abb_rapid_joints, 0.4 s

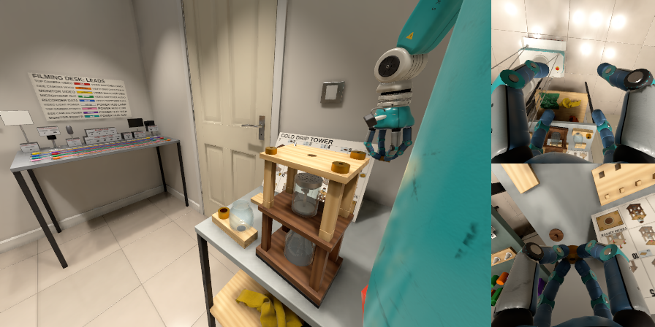R joints 2 143 -67 119 -45 32 -142, 121 -635 277, -10 -9 -99, 36 -93 4, 14, tips 0 -16 121, 15 0 122, 0 12 122, -14 0 122. L joints 69 84 -32 128 -63 109 117, 308 320 452, 0 0 -100, 63 77 0, 77, tips 0 45 123, 45 0 123, 0 -46 123, -46 0 123. Torso joints 511. Base. Head -50 20. Camera 136 -71 406, 60 -72 -34, -77 -64 0
T_ROB_R: MoveAbsJ [2.1,143.3,-66.9,119.1,-45.0,32.4,-142.1], vmax, fine, tool0;
T_ROB_R: g_MoveTo 14.4;
T_ROB_R: Set_thumb [0.0,-15.6,121.4];
T_ROB_R: Set_index [15.1,0.0,121.6];
T_ROB_R: Set_middle [0.0,12.2,122.1];
T_ROB_R: Set_ring [-14.0,0.0,122.3];
T_ROB_L: MoveAbsJ [69.0,84.5,-31.7,128.4,-62.9,109.0,117.4], vmax, fine, tool0;
T_ROB_L: g_MoveTo 77.5;
T_ROB_L: Set_thumb [0.0,45.4,122.7];
T_ROB_L: Set_index [45.1,0.0,122.7];
T_ROB_L: Set_middle [0.0,-45.5,122.8];
T_ROB_L: Set_ring [-46.0,0.0,123.3];
Set_torso [511.1];
Set_base [0.0,0.0,0.0];
Set_head [-49.9,19.9];

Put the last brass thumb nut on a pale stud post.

T_ROB_R: MoveAbsJ [25.8,142.1,-60.8,129.7,-62.4,49.5,-137.0], vmax, fine, tool0;
T_ROB_R: g_MoveTo 0.0;
T_ROB_R: Set_thumb [0.0,13.8,98.8];
T_ROB_R: Set_index [-23.1,0.0,85.7];
T_ROB_R: Set_middle [0.0,-25.2,85.3];
T_ROB_R: Set_ring [23.8,0.0,85.9];
T_ROB_L: MoveAbsJ [68.9,84.5,-31.7,128.5,-62.9,108.9,117.3], vmax, fine, tool0;
T_ROB_L: g_MoveTo 77.7;
T_ROB_L: Set_thumb [0.0,45.3,122.7];
T_ROB_L: Set_index [45.3,0.0,122.5];
T_ROB_L: Set_middle [0.0,-46.1,122.7];
T_ROB_L: Set_ring [-46.0,0.0,123.4];
Set_torso [512.1];
Set_base [0.1,0.0,0.0];
